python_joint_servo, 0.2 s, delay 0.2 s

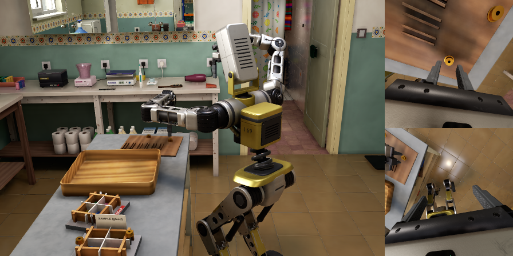R joints 156 37 -122 96 -40 101 -132, 356 -190 364, 0 0 -100, 0 -100 0, 110. L joints 88 21 -90 79 -91 90 108, 502 77 60, -1 0 -100, 76 -65 -1, 37. Torso joints 308. Base. Camera -1089 1286 831, 71 -61 -35, -66 -75 -3
right.servo_j([2.724, 0.654, -2.122, 1.667, -0.706, 1.762, -2.300])
right.gripper.move(0.110)
left.servo_j([1.540, 0.369, -1.567, 1.383, -1.593, 1.564, 1.877])
left.gripper.move(0.037)
torso.move(0.308)
base.move(0.000, 0.000, 0.000)

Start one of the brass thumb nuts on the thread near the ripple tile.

left.servo_j([1.534, 0.372, -1.570, 1.386, -1.599, 1.556, 1.890])
